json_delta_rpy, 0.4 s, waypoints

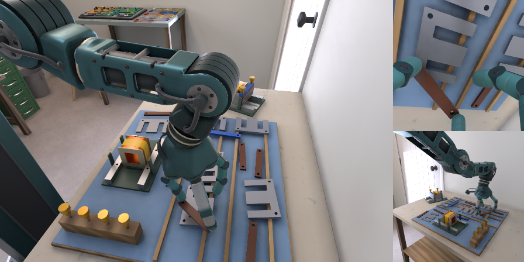R 608 -40 74, 27 -5 -96, 96 -10 27, 75, tips 0 -55 152, 23 13 148, -48 27 153. Base. Camera 665 -288 455, -21 74 -64, 97 25 -3

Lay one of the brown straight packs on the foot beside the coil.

{"arm": {"position": {"x": -8.9, "y": -9.2, "z": 0.7}, "rotation": {"roll": 9.9, "pitch": 4.1, "yaw": -39.9}, "grip": 0.41, "thumb": {"thumb_x": 0.0, "thumb_y": 21.6, "thumb_z": -2.9}, "index": {"index_x": 0.4, "index_y": -0.4, "index_z": -0.1}, "middle": {"middle_x": 25.2, "middle_y": -15.1, "middle_z": -5.1}}}
